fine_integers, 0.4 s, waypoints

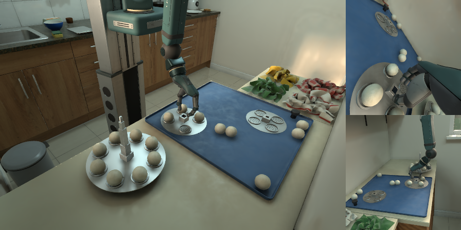R 422 -189 55, -5 -23 -97, 98 -19 0, 38, tips 15 21 124, 21 74 125, 4 74 125. Base. Camera 701 -770 494, -40 70 -59, 85 52 3
42154,-18929,5532,22956,19030,-2723,3761,1535,2144,12409,2054,7381,12511,392,7430,12506,0,0,0

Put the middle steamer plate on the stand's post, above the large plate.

42154,-18929,4732,22924,19048,-2520,3932,1542,1977,12414,2058,7370,12514,390,7395,12509,3,-1,-11
